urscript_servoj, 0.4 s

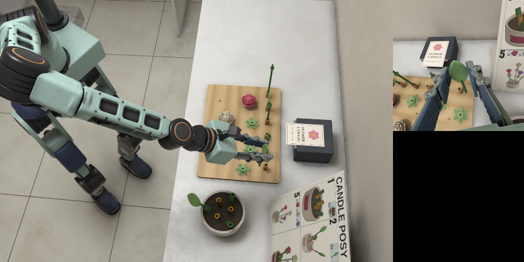R joints 31 58 46 95 48 8 70, 710 172 188, 54 58 -61, 76 -65 5, 33. Torso joints 420. Camera 916 -268 1162, -35 34 -87, 78 62 -7
servoj([0.5388, 1.0168, 0.8049, 1.6585, 0.8406, 0.1416, 1.2139])
rq_move(195)
set_torso([0.420])

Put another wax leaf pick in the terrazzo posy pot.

servoj([0.3358, 0.9247, 0.4573, 1.4040, 0.6533, 0.6271, 1.3824])
rq_move(200)
